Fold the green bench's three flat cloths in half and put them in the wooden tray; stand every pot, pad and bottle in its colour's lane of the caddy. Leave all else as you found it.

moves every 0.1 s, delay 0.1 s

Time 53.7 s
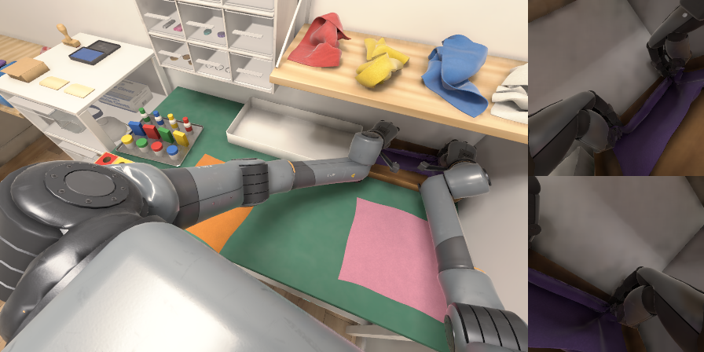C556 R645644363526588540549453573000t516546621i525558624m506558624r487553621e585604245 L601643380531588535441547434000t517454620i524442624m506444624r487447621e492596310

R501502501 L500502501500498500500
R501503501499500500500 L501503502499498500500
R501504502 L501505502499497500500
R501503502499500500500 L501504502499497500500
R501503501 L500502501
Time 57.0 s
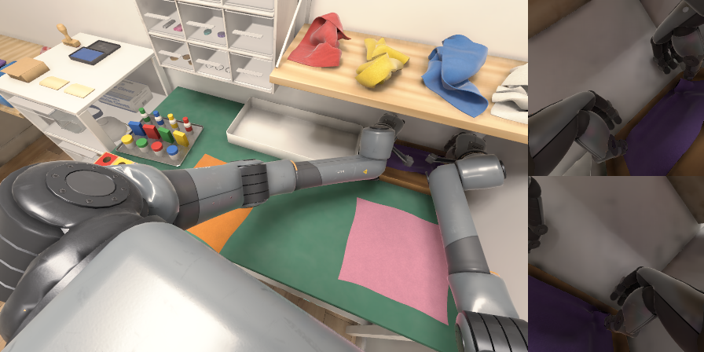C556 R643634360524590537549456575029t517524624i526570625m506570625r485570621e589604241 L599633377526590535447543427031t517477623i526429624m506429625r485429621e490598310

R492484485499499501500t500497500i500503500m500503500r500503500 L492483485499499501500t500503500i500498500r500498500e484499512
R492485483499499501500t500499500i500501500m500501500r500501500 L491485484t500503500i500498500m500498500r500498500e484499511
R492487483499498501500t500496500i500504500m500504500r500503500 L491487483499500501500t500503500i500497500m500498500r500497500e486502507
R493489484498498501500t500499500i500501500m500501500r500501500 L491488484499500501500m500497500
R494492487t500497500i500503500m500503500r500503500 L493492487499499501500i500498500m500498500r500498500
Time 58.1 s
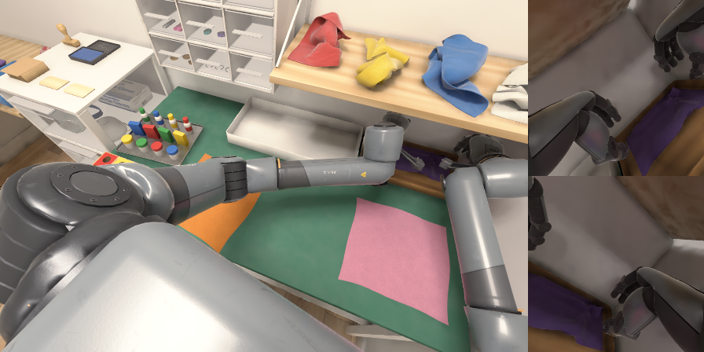C556 R638625349521591535548459578040t517519624i526575625m506575625r485575621e591608229 L593623366523591533447541425040t516481623i526425624m506425625r485425621e481599313

B492500501
B480500502
B466500503
B454500504
B445500504
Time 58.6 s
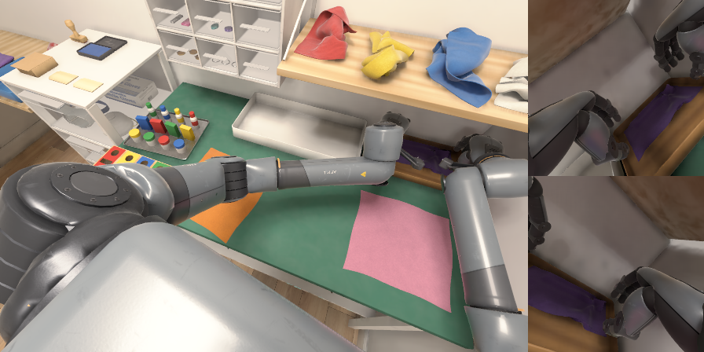C556 R638625348521591535548459578040t517519624i526575625m506575625r485575621e591608228 L593624366523592533447540425040t517481623i526425624m506425625r485425621e480599313

B441500505
B442500505
B446500505
B454500504
B464500504
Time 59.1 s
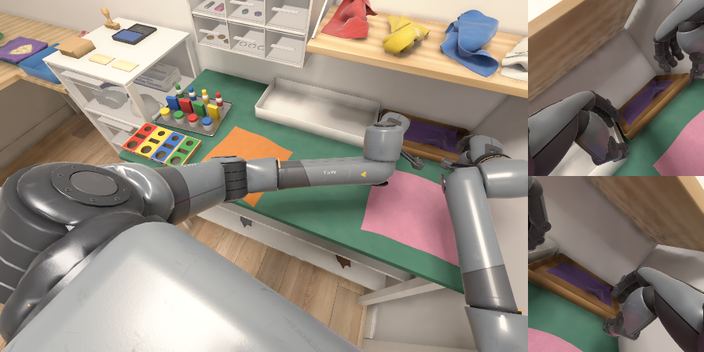C556 R638625349522591535548459577040t517519624i526575625m506575625r485575621e592608229 L594623366524591533447541425040t516481623i526425624m506425625r485425621e481599314

B478500502
B492500501
hold
hold
hold
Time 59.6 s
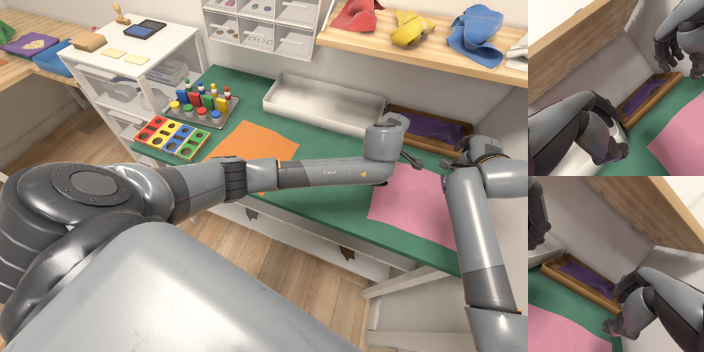C556 R638625348521591535548459578040t517519624i526575625m506575625r485575621e591608228 L593624366523591533447540425040t516481623i526425624m506425625r485425621e480599313

hold
hold
hold
hold
hold
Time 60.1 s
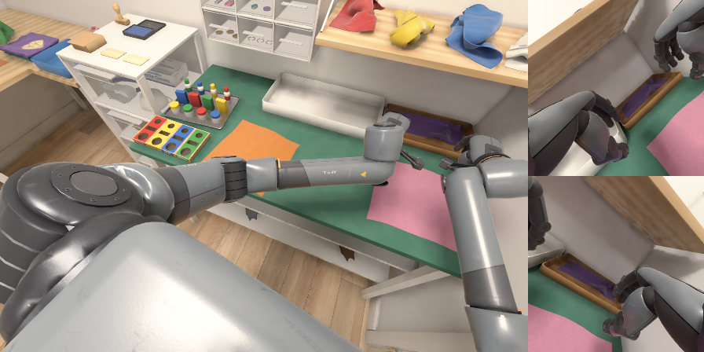C556 R638625349521591535548459578040t517519624i526575625m506575625r485575621e591608228 L593623366523591533447541425040t516481623i526425624m506425625r485425621e481599313

hold
hold
Re488505506
Re477510512
R499500500e473510514
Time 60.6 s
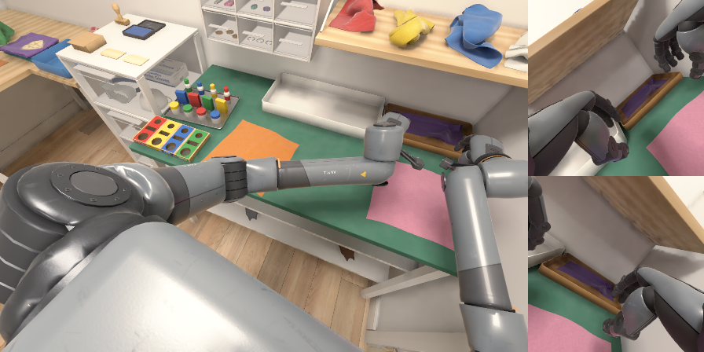C556 R638625349521591535548459578040t517519624i526575625m506575625r485575621e586610231 L593623366523591533447541425040t516481623i526425624m506425625r485425621e481599314

R500499500e473507515
Re473505516
Re478503513
hold
hold
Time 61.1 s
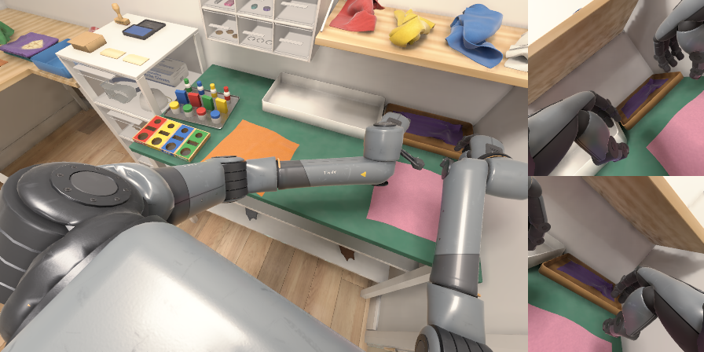C556 R638625349521591535548459578040t517519624i526575625m506575625r485575621e575612237 L593623366523591533447541425040t516481623i526425624m506425625r485425621e481599313

hold
R500502497499500501500 L500502497499500501500t500501500
R499504493497500502500t500499500i500501500m500501500r500501500e507501493 L500504493497499502500t500502500i500498500m500498500r500498500
R499507488495500503500t500498500i500502500r500502500e513500487 L501507489495499503500
R500510483494500504500i500501500r500501500e515500485 L501510485494499504500t500503500i500498500m500498500r500498500
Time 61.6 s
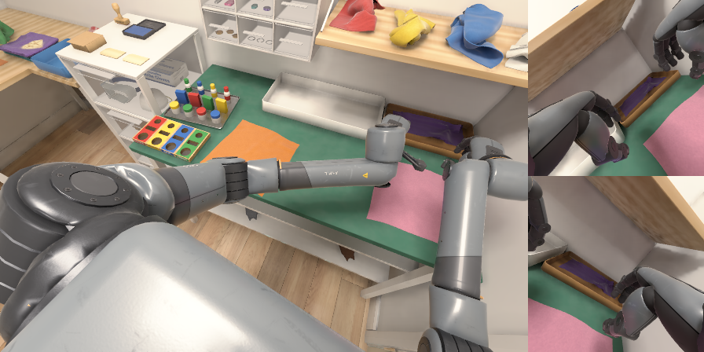C556 R638627346519593531549463579041t517518624i526576625m506576625r485576621e578613234 L593625363521593529447536423042t516482623i526424624m506424625r485423621e482599313

R500512481492500505500t500497500i500502500m500502500r500502500e512500486 L501512482493499505500i500498500m500498500r500498500e506498499
R500512480491499505500t500499500r500501500e507501490 L501512481492498505500t500503500i500498500m500498500r500498500e506494504
R500513480491499505500t500497500i500503500m500503500r500503500e504501492 L501512482492498505500i500498500m500498500r500498500e506491506
R499514480492500506500t500499500i500501500m500501500r500502500 L501513481492498506500t500502500i500498500m500498500r500498500e507492505
R499513479491500506500t500496500i500503500m500503500r500503500 L501513481492498506500t500503500i500497500m500497500r500497500e508496500
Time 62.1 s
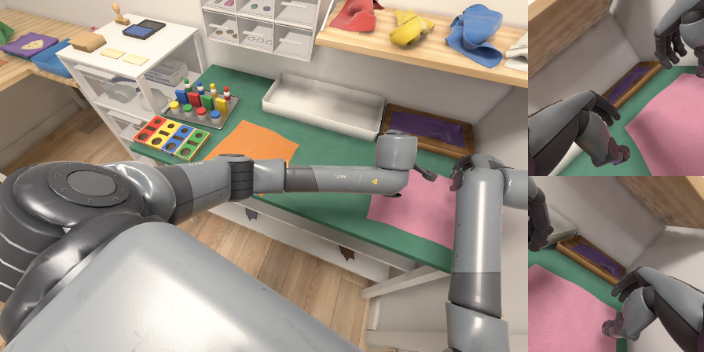C556 R637634334510598517551481584047t516515624i526579625m506579625r485579621e582613229 L594632353511598516447519417048t516486623i526421624m506421625r485421621e485597314

R500512479491500505500t500498500i500501500m500501500r500501500 L501513480492499506500e509500495
R500512481492500505500t500496500i500503500m500503500r500503500 L501512482492499505500t501503500i500498500m500498500r500498500e509500493
R500511483493500505500t500498500r500502500 L501510484493499504500i500498500m500498500r500498500
R500508487494500503500t500498500i500503500m500503500r500503500 L500508488495499503500
R500505492496499502500 L500506492497499503500t500501500
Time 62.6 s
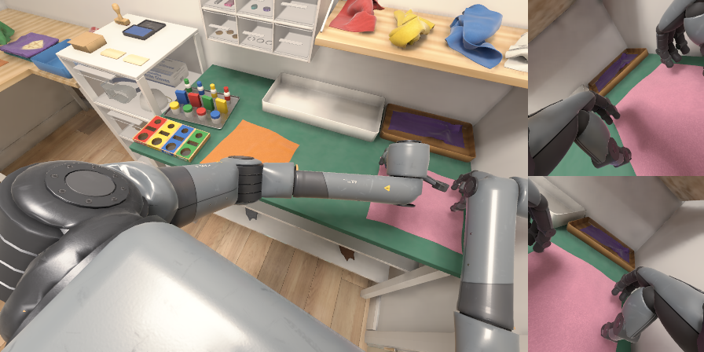C556 R637640324501600502552497585054t516511624i527582625m506582625r484582621e583613226 L594639343502600503448504415055t517489623i527418624m506417625r484417621e489597311

R500502496r500501500
L501500499499500500500
hold
hold
R500503500 L500503500
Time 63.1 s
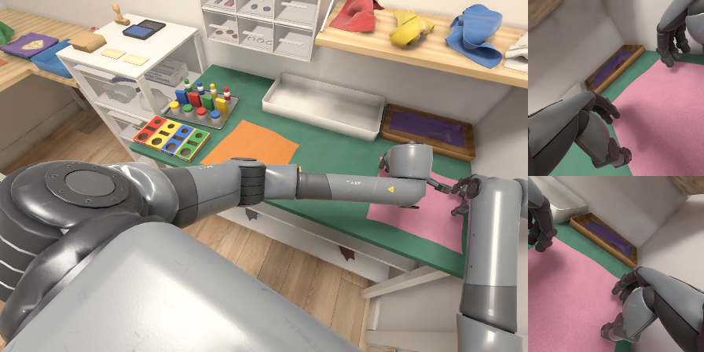C556 R637641323500600501551499586055t516511624i527583625m506583625r484583621e584613225 L594640343501600501448502414056t517489624i527417624m506417625r484417621e490597310

R500507500 L500506500
R500511499 L500511500
R501514499499501500500 L501513501
R501512499 L501511501
R500508500 L501508500
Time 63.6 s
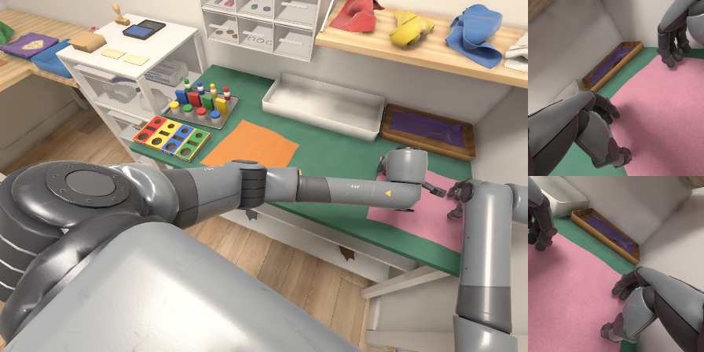C556 R637647322500600500552500585055t516511624i527583625m506583625r484583621e583614225 L595645343501600501448502414056t517489624i527417624m506417625r484417621e491598309

R500504499 L500504500
hold
hold
hold
R500500500 L500501500
R500502500 L500502500
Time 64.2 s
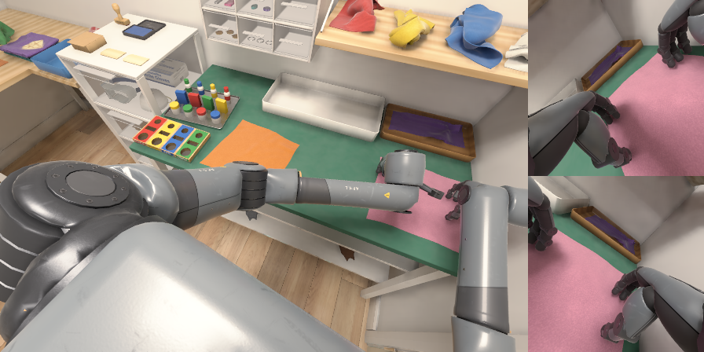C556 R637648322500600500552500585055t516511624i527583625m506583625r484583621e582614225 L595646343501600501448502414056t517489624i527417624m506417625r484417621e491598309

R500503500 L500503499
R500504500 L500504500
R500504500 L500504500
R500504500 L500504500
R500505500 L500505499
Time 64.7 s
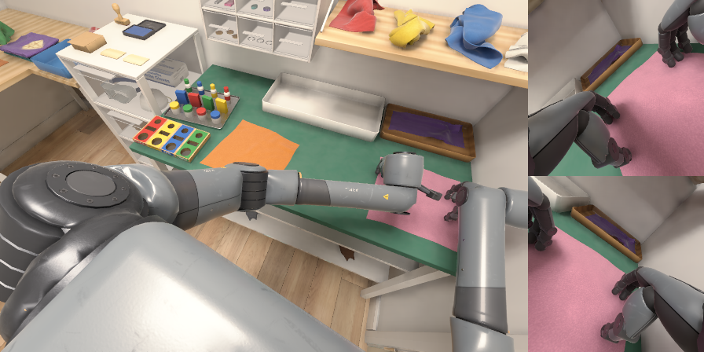C556 R637649322501600500552500585056t516511624i527583625m506583625r484583621e582614225 L595648343501600502448502414056t517490623i527417624m506417625r484417621e491598309

hold
R500506500t501500500 L500506500
Rt501500499
Rt502500499
R500506500 L500505500
hold
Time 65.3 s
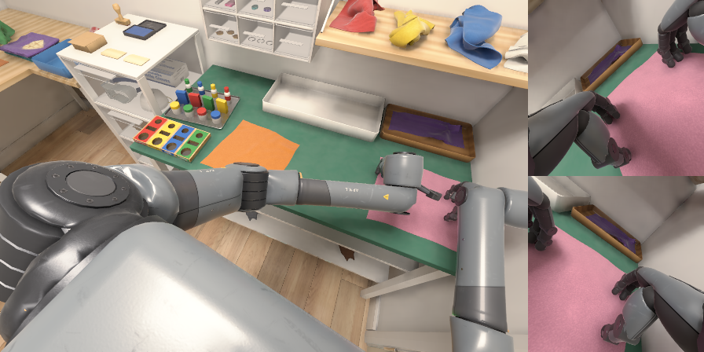C556 R638650323501600500552499586056t516510623i527583625m506583625r484583621e583614225 L595648343501600502448502414056t517489623i527417624m506417624r484417621e492598309

R500506500
hold
L500506500
Rt502501501
Lt500501501
Rt503501501
Rt502503501i500498500m500498500r500498500 Lt500499500i500502500m500502500r500501500
Rt501507500i500497500r501494500 L500506500t501494500i500503500r501506500
Rt501516498i499492499m500496499 Lt501486499i499508500m500504500
Rt502528495i499487498m500492498 L500505500t502474496i499513499m500508499
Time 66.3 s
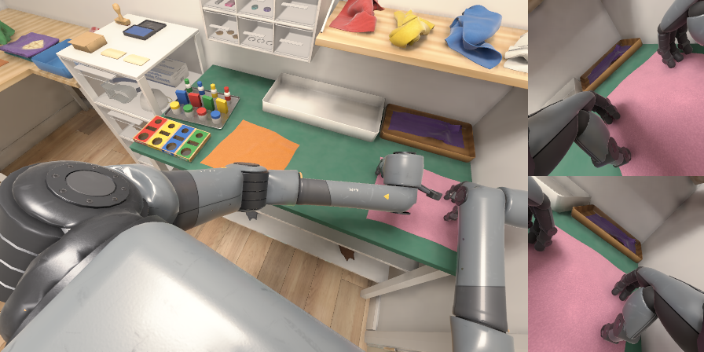C556 R638649323501600500552500586052t516512624i527579625m506582625r485578621e583614226 L595648343501600501448502414052t516487624i526421624m506417625r485422621e492598309

Rt504538491i499482497m500488498r500497500 Lt503464491i499518497m500512498r500503500
Rt503530492i499485497m500490498r500495500 Lt503472492i499515497m500512498r501506500
Rt501510498m500492500r501491500 L500505501t499517503i501492501m500501501r500500499
Rt499494504i500494500r501490500 Lt498529507i501485503m500497502r500497500
R500499500500500500500t499491505m500497501r501492500 L500499499500500500500t498529505i501484502
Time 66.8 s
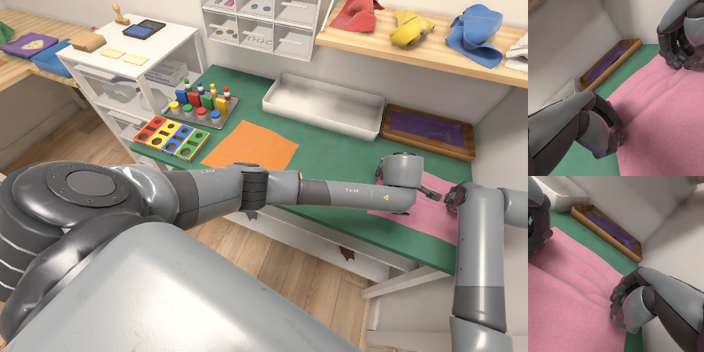C556 R638650323501600501552499585006t518543618i525562622m506569623r485569621e582614225 L595648343502600502448503415029t518472622i526428624m506425624r485424621e492598308

Rt499496502i500499501m500495500r501494500 Li501490501m500496502
Rt500501500i500497500m500495500r500495500 L500502501t499512500i500498500m500499500
Rm500496500 Li500501500
Rt500502500i500497500m500497500r500497500 Lt500507500i500503500
Rt500500501i500499500r500497500 Lm500499500
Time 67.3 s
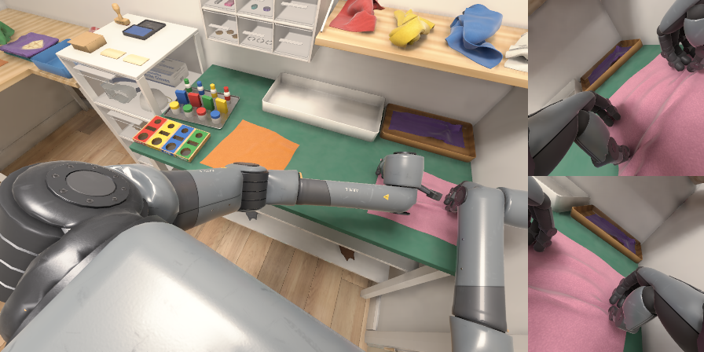C556 R637650323501600501552499585003t518541620i525559623m506562623r486561621e582614225 L595648343502600502448503415048t517486623i526421625m506423625r485422621e491598308

Rt499497502i500501501m500499501 Lt500504500
Rt499495502m500500501r500498500 Lm500499500
Rt499495502r500498500 Lt500503501
Lt500499501i500504500m500503500r500503500
R500501500501500500500t500494501i500504501m500503501r500503500 L500503499t500495500i500505500m500505500r500505500
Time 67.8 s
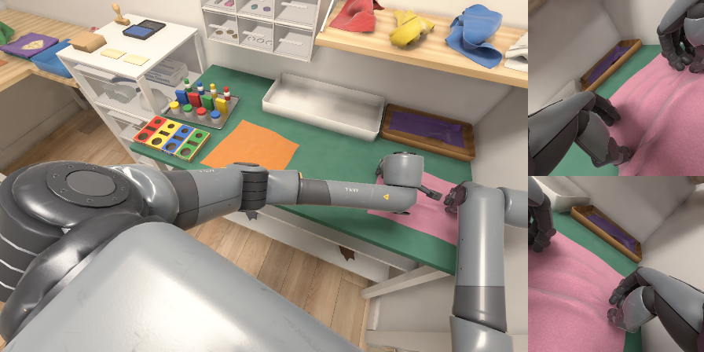C556 R637650323501600501552499585007t517537622i525560624m506562624r486558621e582614225 L595648343502600502448502415047t517486624i526424625m506423625r485423621e491598308

R500501500501500499500t500493501r500505500 L500504500t500492500i499505500m500505500r500505500
Rt500488501i501508500m500507500r499509500 Lt501494500i500505500m500505500r500505500
Rt499489501i501506500r499509500 Lm500504500r500504500
Rt499490501m500504500 L500505501t501493500
R500502500t499491501 L500505501500500500500
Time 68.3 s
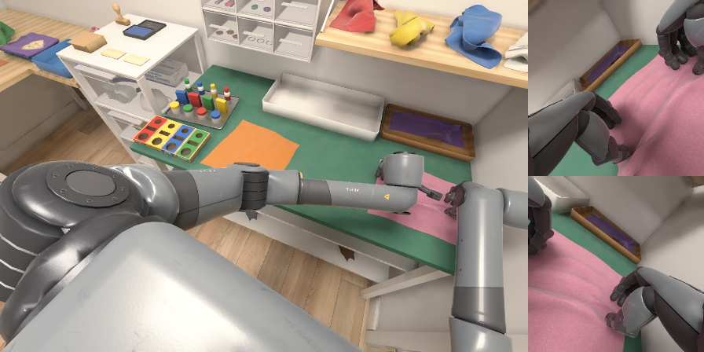C556 R638649323502600502552498585025t517527623i525568624m506569624r485569621e582614225 L596648343501600501448502415038t516485624i526430625m506430625r485430621e492598308

R500504500t500492501
Lt501495499i500502500r500502500
R500505500t500494501 Lt502482497i499509498m500505499r501506500
R500506500t500499501i500498500m500498500r500498500 Lt503470492i499515496m500508498
Rt501505499m500498499r501494500 Lt505460486i498519493m500511496r500505500
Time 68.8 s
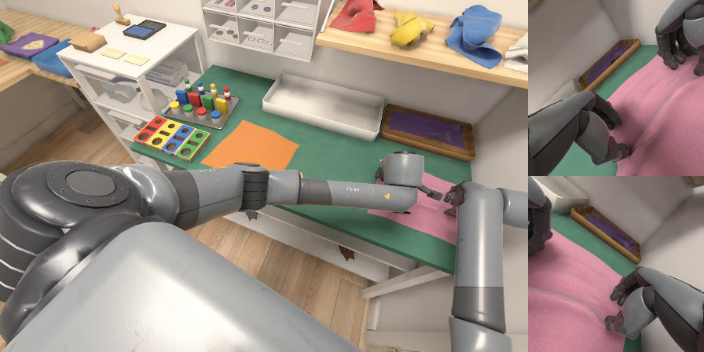C556 R638649324502600502552497585027t517525623i525568624m506569625r485569621e582614225 L596648343501600501448501415018t517471622i525439623m506434624r486435621e492598309

Rt501515497i499493499m500496499 Lt504472489i499514495m500509497r500505500
Rt502523493i499489497m500494498r500496500 L500503500t499516506i501488504m500495502r500497500
R501506500501500500500t502521494r500498500 L500503500t499517507i501490503m500494503r500497500
R501504501t503520492i499490496m500493498r500497500 L501504501i501489504m500493504
R501503500t501504499i500496499m500496500r500496500 L500506501t499510503i501491503m500495503
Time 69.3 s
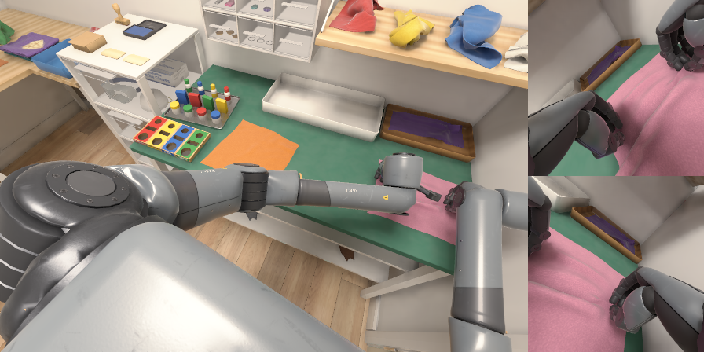C556 R638650323502600502552497585000t518545618i525559622m506562622r486563621e582614225 L596648343502600502448503415009t518463621i525439623m506437623r486435621e492598308

R501504500t500499501i500498500m500499500 Lt499511503i501491503
Rt500497502m500500501r500497500 Lt499511503m500495503
R501505501t500495503i500500501m500501501 L500506501t499511502i501491502m500495502
R501506501t500494503i500501501r500498500 Lt499511502m500495502
Rt499494502r500498500 Lt499511502i501492501
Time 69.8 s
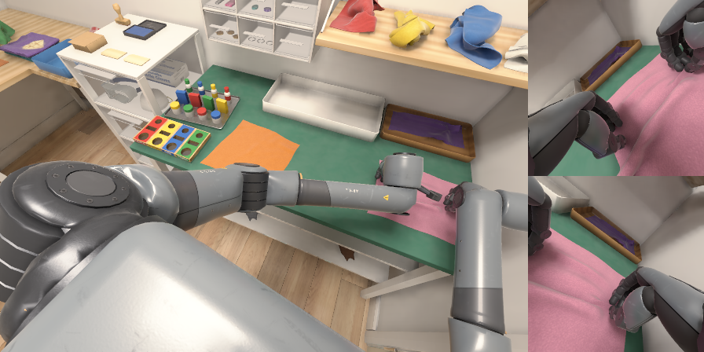C556 R638650324502600503552496585000t518542620i524557623m506559623r486558621e582614225 L596648343502600502448503415017t517469623i525435625m506436625r486435621e492598309

Rt499494502m500501501 Lt499505501i500498500m500499500r500504500
Rt499493502i500503501m500502501r500501500 L500506501t500495499i500506499m500502499r501507500
Rt499491503i500504502r500504500 L499506501t501486496i499512497m500505498
Rt499490503i500505502m500503502r500505500 Lt502478492i499516495m500507497
Rt499493503i500503502m500501502r500502500 Lt503473489i499514494m500507497
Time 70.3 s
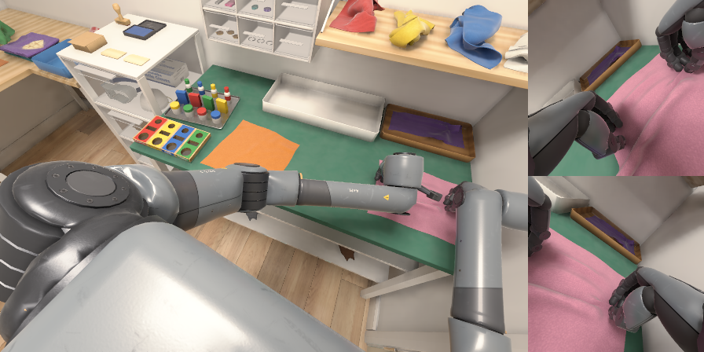C556 R638650324502600503552496585001t518540621i524557623m506560623r486560621e582614225 L596648343502600502448502415000t518459620i524444622m506440623r486441621e492598309

Rt500497502i500503501m500501501r500496500 Lt503478490i499511496m500507498r500501500
Rt500506498i500497499m500499499 Lt503484492r500501500
R501501501500500500500t501513496i499493498m500496499r500496500 L501501501t500513505i500494503m500496503r500498500
R501501501 Lt501506503i500497501m500497502r500502500
Rr500499500 Lt502492498i500504499m500501500
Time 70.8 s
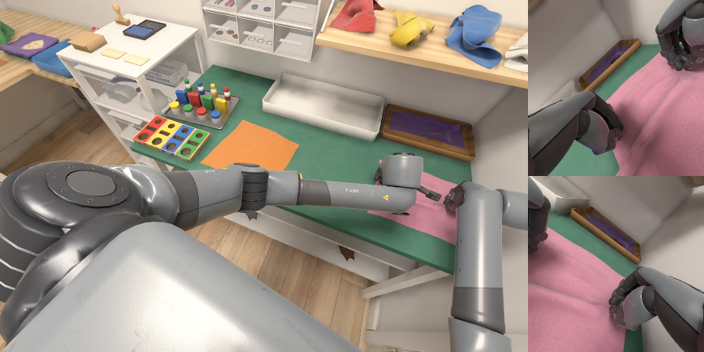C556 R638650324502600503552496585000t517544621i524557623m506557623r487556621e582614225 L595648343502600502448502415000t517459621i524445623m506443623r486442621e492598308

Rt501510496i499492497m500497499r500498500 Lt504477490i499510496m500505498r500503500
Rr500497500 Lt503478489i499511495m500506498
Rt501509496 Lt500513504i500495502m500496502r500497500
Rt501504499i500495499m500499500 Li500494502r500496500
Rt501502500i500497499 Li501493503m500495502
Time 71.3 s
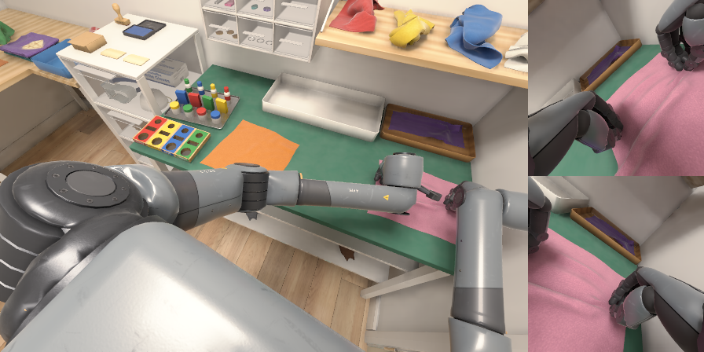C556 R638650324502600503552496585000t517545621i524557624m506556623r487553621e582614225 L596648343502600502448502415000t517459622i524444623m506443623r486442621e492598308

Rt502512495i499491497m500496499 L499499500t500509502i501493503m500496502r500498500
Rt504523488i499484493m500492497 L498494500t500509502m500496502
Rt504527485i498481492m500491496r500499500 L498493499501499500500t500511501i501490501m500493501r499493500
L499496496t500512500i501489499m500489500r499488500
Rm500491496 Lt500514500i501487499m500486499r499489500
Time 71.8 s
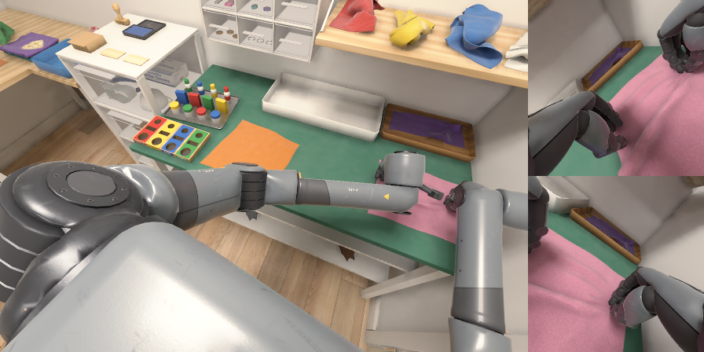C556 R638650324502600503552496585000t517546621i524555624m506555624r487553621e582614224 L595646342502600502449503414025t517474624i525431626m506434625r486434621e491599308

Rt505527485r500499500 Lt500512499i501490499m500487499r499487500
Ri499482492 Lt500508500
Rm500490496
Rr500499500
Ri498481491
hold
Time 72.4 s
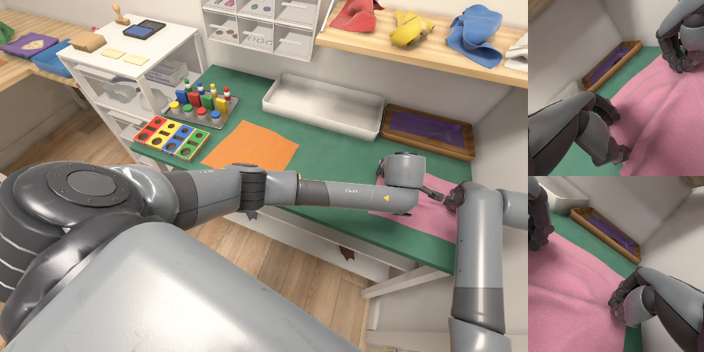C556 R638650324502600503552496585000t516547621i524555624m506555624r487551621e582614224 L595646342502600503449503414048t517486624i526421625m506421624r485421621e491599308

hold
Rt505527485
L500503500
L500504500
Rm500489495r500499500 L500505500
L501505500
L501505500
L500505500
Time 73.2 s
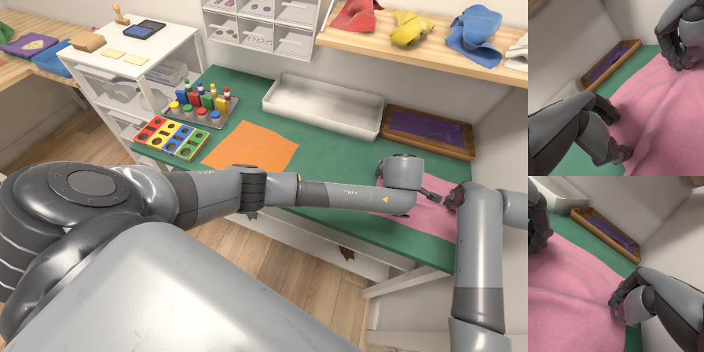C556 R638650324502600503552496585000t516547621i524555624m506555624r487550621e582614225 L595648342502600503449503414049t516486624i526421625m506421624r485421621e491599308

hold
L500506500
hold
L500505501
Lt502499500
hold
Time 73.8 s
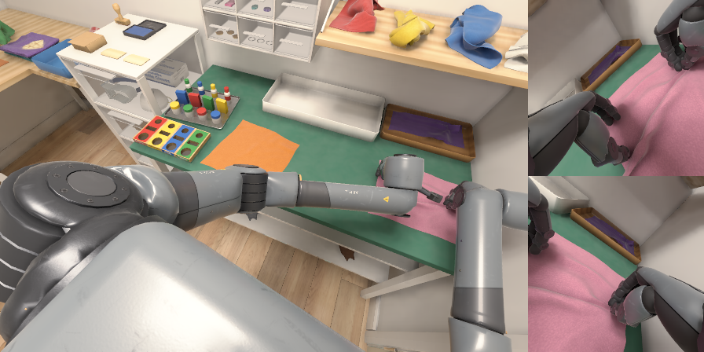C556 R638650324502600503552496585000t516547621i524555624m506555624r487550621e582614225 L595648342501600502448502414049t516486624i526421625m506421624r485421621e491599308

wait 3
L500505500r500503500
L500505500500500500500t501492500i500504500m500502500r500505500
Lt502483498i499509499m500504499
Lt503471494i499515498m500508499r500503500
L500506502t505461488i498519495m500511497r500503500
L500505502t503472491m500510498r501506500
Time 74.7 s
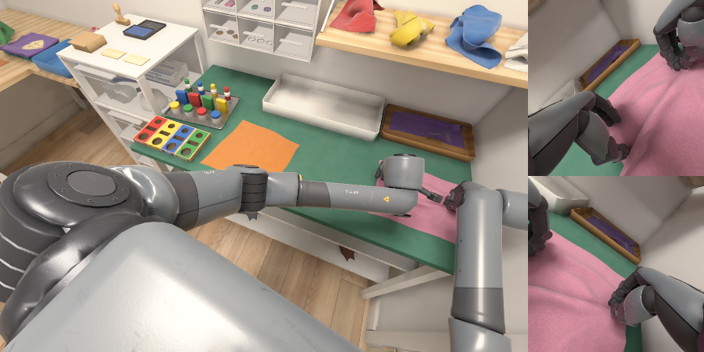C556 R638650324502600503552496585000t516548621i524555624m506556625r487550621e582614225 L595648342501600502448502414022t517468621i525433623m506426623r485426621e491599308

Lt499520505i501489502m500498502r500499500
L499503500t497531509i502481504
Lt498528506i501485503m500493503
Lt499516502i501490501m500494502
Lt499514502i500495501m500495502
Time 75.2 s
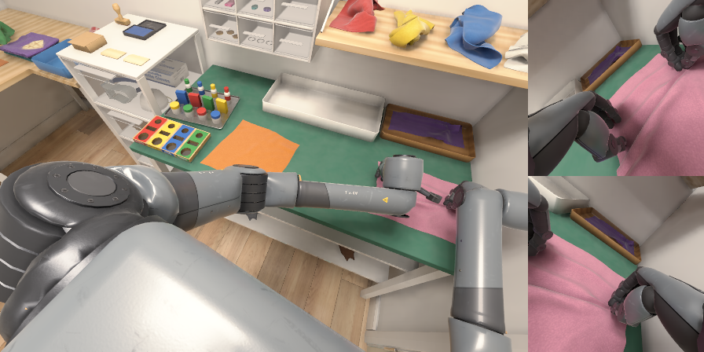C556 R638650324502600503552496585000t516548621i524555624m506555625r487550621e582614225 L595648342502600502448503414031t518473622i526425624m506427624r485426621e491599308

Lt499514502m500494502
L499506499t499507501i500503500m500499501r500502500
L499507499t499504501i499506500m500501500
Lt499503501i499506500
Lt500498500i500502499m500502499r500504500
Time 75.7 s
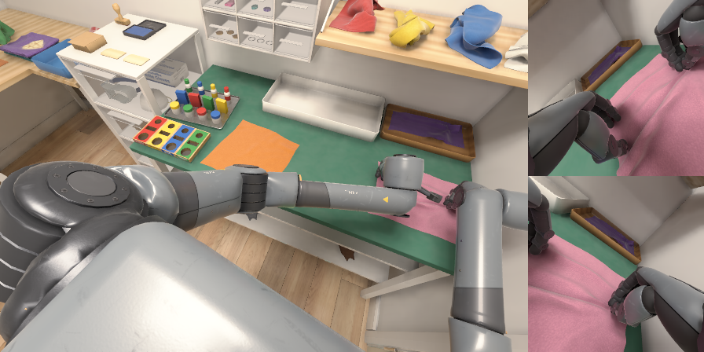C556 R638650324502600503552496585000t516548621i524555624m506555625r487550621e582614225 L595648342502600503448503414033t517475623i526425625m506427625r485427621e491599308

Lt500493499i500505499m500504499r500505500
L499506500t500493499
L499506501t501490498i500505499m500504499
Lt502482495i499510498m500506499r500502500
Lt503476492i499513497m500507498
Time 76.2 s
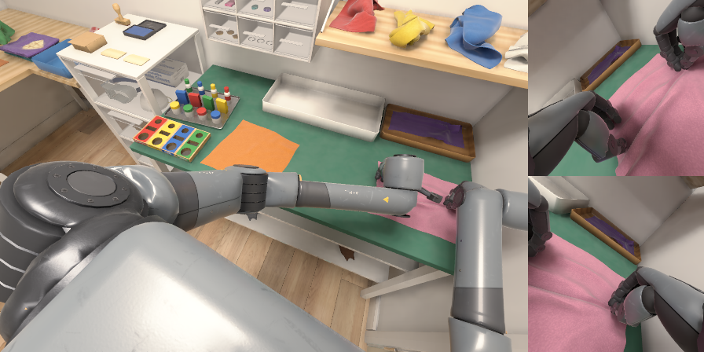C556 R638650324502600503552496585000t516548621i524555624m506555625r487550621e582614225 L595648342502600502448502414024t517471622i526431624m506432623r486432621e491599308

Lt503477491i499513496m500507498r500502500
Lt502482492i499515495m500508498r500503500
L499505500t501491497i499511497r500504500
L499505500t500497500i499509498m500504500r500504500
L499506500t500503503i500506500m500502501r500504500
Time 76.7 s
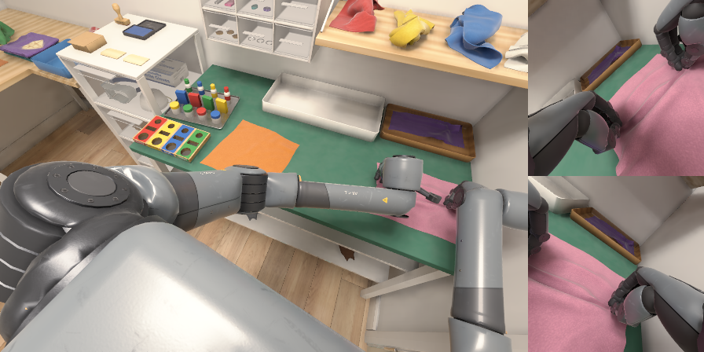C556 R638650324502600503552496585000t516548621i524555624m506555625r487550621e582614225 L595648342502600503448503414000t519447615i525439622m506441622r486437621e491599308

Lt499507504i500503500m500501501r500504500
L498507499t499509505i500501500r500504500
Lt499509504i500501500
Lt499510505i500500501m500499501r500500499
Lt499510504i500496502m500497502r500499500
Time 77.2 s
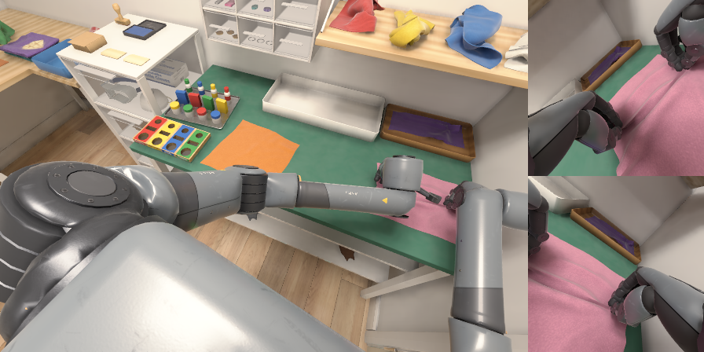C556 R638650324502600503552496585000t516548621i524555624m506555625r487550621e582614225 L595648342502600503448504414000t518456620i525440623m506442623r486442621e491599308

Lt500502501i500499501m500499501r500501500
L499507500t501492498i500504499m500502500
Lt502483493i499509497m500505498
Lt503475487i499514494m500508497
Lt504475486i499516494m500509497r500501500
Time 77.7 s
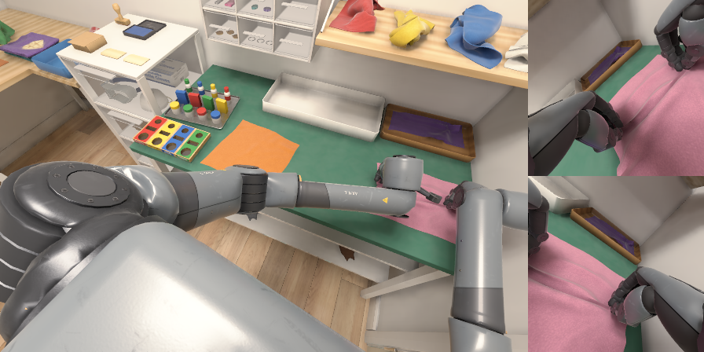C556 R638650324502600503552496585000t516548621i524555624m506555625r487550621e582614225 L595648342502600503448504414000t517453620i525441623m506443623r487443621e491599308

Lm500508497
L498506499i499516494
Lt505477487i499517493m500509496r500501500
Li499518493
Lr500501500
Lr500501500
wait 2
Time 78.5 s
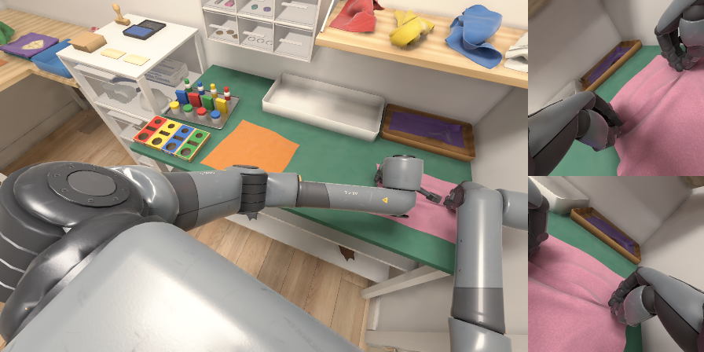C556 R638650324502600503552496585000t516548621i524555624m506555625r487550621e582614225 L595648342503600503448504414000t517451619i525440624m506443623r487445621e491599308

R501500500 L498505499t505477487
R501498500 L498503499
R501495501 L499499499m500510496
R500491501 L499496499i498519492r500501500
R500490500 L500492500500500501500
R500490500 L500490500
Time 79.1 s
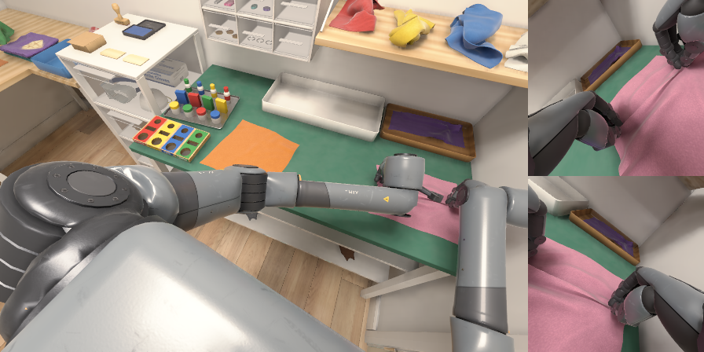C556 R638646324502600503552497585000t516548620i524555624m506555625r487550621e582614225 L595646342501600502449503414000t517451620i525441624m506443624r487446621e491599308

R500493500 L500492500
R500496500 L500495500
R500498500
hold
hold
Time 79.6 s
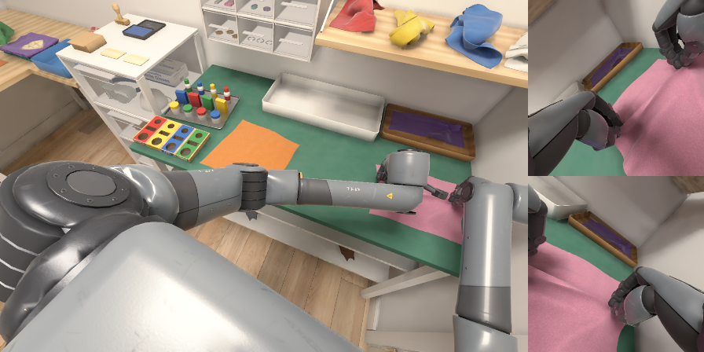C556 R638644324502600503552497585000t516548620i524554624m506555625r487550621e583614225 L595644342501600502448502414000t517451620i525441624m506443624r487446621e491598308

R500496500 L500496500
R500490500 L500490500
R500484500 L500483500
R499480499501499500500 L500479500501500500500
R499478499502499499500 L499476500502501499500
R499477500502500499500 L499475500503501498500e496492512
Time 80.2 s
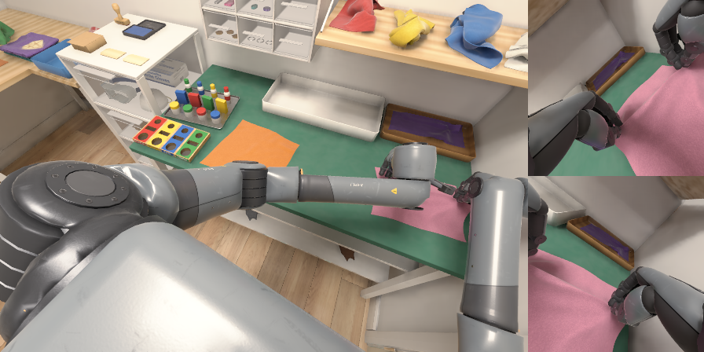C556 R638637323502600504551495586000t516548620i524554624m506555625r487550621e584613225 L595636342501600503448503414000t516451620i525441624m506443624r487446621e491597310

R499477500503500499500 L499476501503500498500e495488516
R499479501504500498500 L499478501503501498500e496491512
R499483500504500497500 L499481500504501498500e496496507
R499484500504500497500 L499484500504501497500
R499486501504500497500 L498486500505501497500
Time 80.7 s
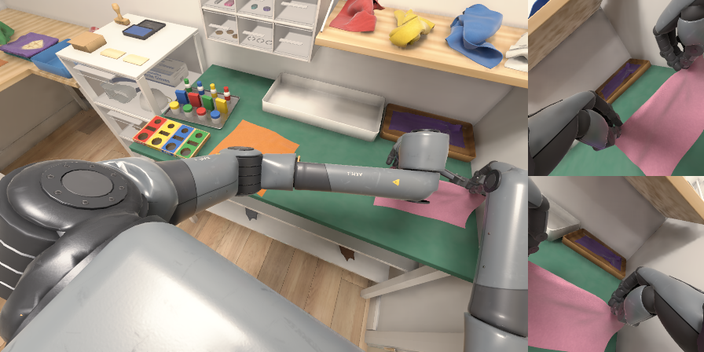C556 R637625324506599511551488585000t516548620i524554624m506555625r487550621e584613225 L595624342506599510447511416000t516451620i525441624m506443624r487446621e488593315

R498488502505500497500 L497488502505501497500
R497490503506501497500 L497490504506501496500e491505500
R496490505507501496500 L496490505507502495500e489507499
R495490507509501494500 L495490505508502494500t505476486e486505502
R494492507510501494500 L493491507509502493500
